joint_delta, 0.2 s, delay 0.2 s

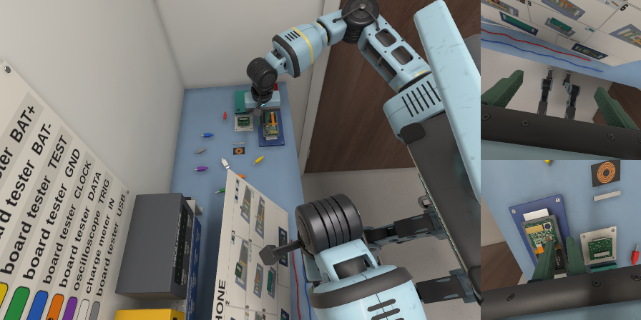R joints -16 118 39 98 107 -75 -62, 508 -432 64, 1 0 -100, 100 -4 1, 18. L joints 147 25 -88 99 -66 98 -103, 460 77 217, 0 0 -100, 0 -100 0, 110. Torso joints 327. Base. Camera 555 204 796, 5 -55 -83, -99 5 -9

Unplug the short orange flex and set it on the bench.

R512466483531476500505494 B500500500
